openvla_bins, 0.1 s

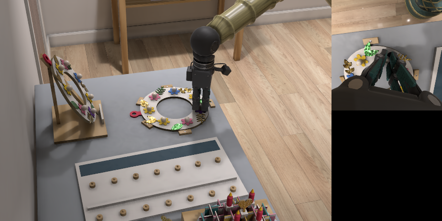R 113 -22 1522, -1 78 63, -18 62 -77, 10. Camera 961, 1 -79 -62

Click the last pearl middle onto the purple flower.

128 130 129 128 128 128 0
